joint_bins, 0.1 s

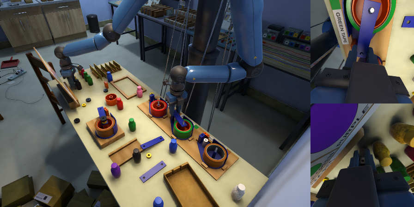R joints 33 33 45 0 -78 4, 528 -504 28, 0 0 -100, -60 -80 0, 17. L joints -33 -32 125 0 -93 108, 211 130 66, 0 0 -100, 96 -26 0, 28. Torso joints 780. Base. Camera 698 582 694, -47 -59 -66, -78 62 0

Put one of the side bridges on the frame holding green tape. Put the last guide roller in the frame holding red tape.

128 125 141 128 118 128 0 128 128 128 128 128 128 116 128 128 128 128
